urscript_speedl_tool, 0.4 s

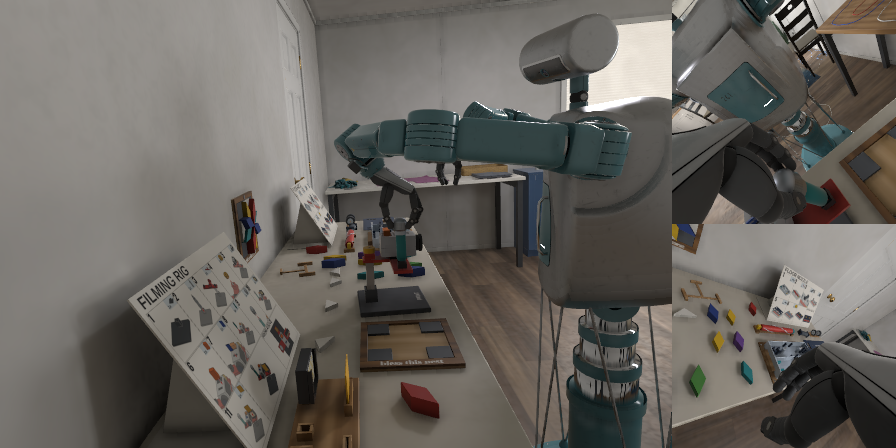R 356 168 1416, 0 100 0, -54 0 84, 31, tips 15 24 124, 24 69 126, 7 70 125. L 136 213 1027, -3 100 1, -100 -3 2, 28, tips 14 -25 124, 24 -65 125, 6 -71 126. Base. Camera 454, -2 19 98, 100 8 0

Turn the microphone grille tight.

speedl(in_tool([0.000, 0.000, 0.000, 0.00, 0.00, 0.00]), a=5) # right
rq_move(172) # right
set_thumb([0.000, 0.000, 0.000]) # right
set_index([0.000, 0.000, 0.000]) # right
set_middle([0.000, 0.000, 0.000]) # right
speedl(in_tool([-0.002, 0.001, -0.075, 0.00, 0.00, 0.00]), a=5) # left
rq_move(133) # left
set_thumb([0.001, 0.027, 0.001]) # left
set_index([0.001, -0.031, 0.001]) # left
set_middle([0.000, -0.027, 0.001]) # left
set_base([0.000, 0.000, 0.000])
